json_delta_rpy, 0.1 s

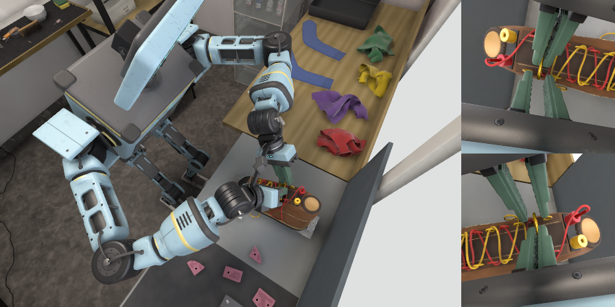R 623 -13 177, 43 67 -61, 81 1 59, 3. L 617 23 185, 57 -23 -79, -81 -1 -59, 17. Base. Camera 652 -301 876, -29 40 -87, 84 54 -4

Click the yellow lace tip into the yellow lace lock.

{"right": {"position": {"x": -0.1, "y": 0.1, "z": 1.2}, "rotation": {"roll": -1.1, "pitch": 0.1, "yaw": -1.0}, "grip": 0.00}, "left": {"position": {"x": 1.9, "y": 1.3, "z": 0.0}, "rotation": {"roll": -2.0, "pitch": 0.2, "yaw": -1.3}}}
